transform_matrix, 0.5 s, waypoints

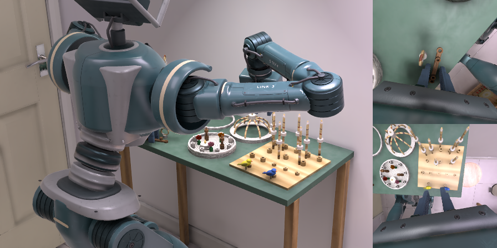R 351 -225 208, 22 6 -97, 26 -97 0, 27. L 307 192 13, 0 0 -100, -94 -34 0, 23. Base. Camera -906 -1119 864, 66 63 -41, 68 -73 -4
right matrix: 0.941 0.258 0.220 0.351 0.252 -0.966 0.057 -0.225 0.227 0.002 -0.974 0.208; gripper: 0.027
left matrix: 0.344 -0.939 0.002 0.307 -0.939 -0.344 -0.001 0.192 0.002 -0.001 -1.000 0.013; gripper: 0.023
base: 0.000 0.000 0.000

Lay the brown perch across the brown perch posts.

right matrix: 0.941 0.258 0.219 0.351 0.251 -0.966 0.057 -0.225 0.227 0.002 -0.974 0.208
left matrix: 0.345 -0.939 0.002 0.307 -0.939 -0.345 0.003 0.192 -0.002 -0.003 -1.000 0.013; gripper: 0.009
